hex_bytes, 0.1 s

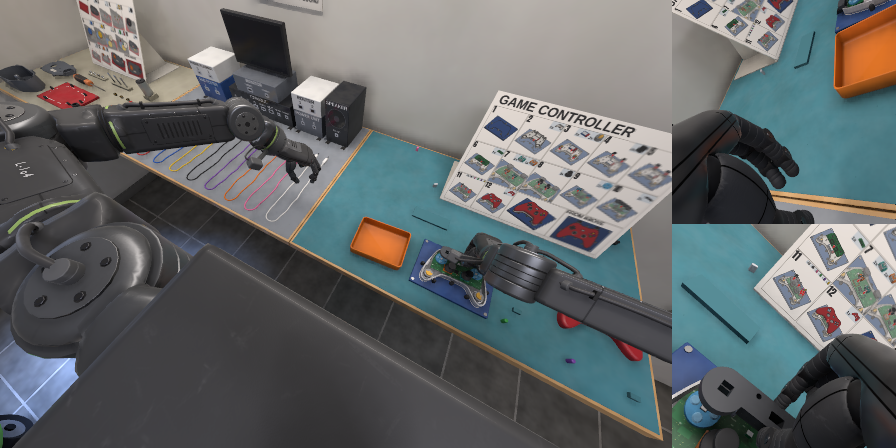R 310 496 208, 2 100 3, 48 -3 88, 8, tips 13 25 104, 13 53 105, 5 38 55, -8 35 49, -18 34 45. L -84 443 408, 0 100 0, -98 0 -19, 25, tips 12 -20 105, 20 -58 105, 5 -58 105, -8 -34 55, -18 -33 50. Base. Head 29 59. Camera 566, 0 86 52, 100 0 0

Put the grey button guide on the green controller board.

806808822800800800FFF800800800800800800800800800800800800800800800800800800800800800AF6800800800800800800800800800800800800800800800800800800800800
